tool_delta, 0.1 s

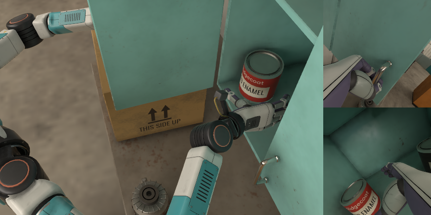R 221 666 542, 17 33 93, 98 1 -18, 93, tips 14 -27 114, 21 120 108, 4 122 112, -13 122 109, -30 117 86. L -151 706 637, -29 44 -85, -95 1 33, 0, tips 13 -45 120, 21 -50 120, 3 -48 120, -13 -53 120, -28 -50 106. Camera 1231, -3 80 60, 100 4 0

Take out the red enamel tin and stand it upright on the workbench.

R497516518500504500500t500499499i500500500m500500500r500500500 L499497498500500499500t509466477i498518491m501506496r502507497l500499500
